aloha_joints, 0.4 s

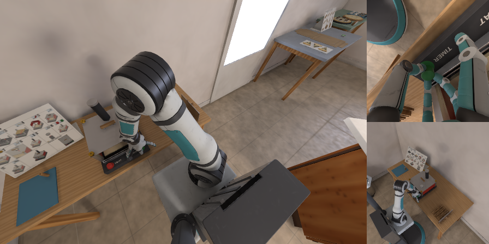R joints -34 25 131 -19 16 59, 424 222 77, 17 1 -98, 98 -11 17, 23, tips 0 -20 146, 88 -29 145, 12 16 145, -12 16 145, -88 -29 145. Torso joints 710. Base. Camera 2 151 844, 47 -30 -83, -53 -85 0
[-0.599, 0.443, 2.279, -0.331, 0.285, 1.021, 0.15, 0.000, -0.020, 0.146, 0.088, -0.029, 0.145, 0.012, 0.016, 0.145, -0.012, 0.016, 0.145, -0.088, -0.029, 0.145, 0.710, 0.000, 0.000, 0.000]

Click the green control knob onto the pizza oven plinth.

[-0.600, 0.469, 2.275, -0.360, 0.263, 1.051, 0.05, 0.001, 0.000, 0.134, 0.089, -0.029, 0.145, 0.001, 0.001, 0.135, -0.001, 0.002, 0.136, -0.088, -0.029, 0.145, 0.710, 0.000, 0.000, 0.000]
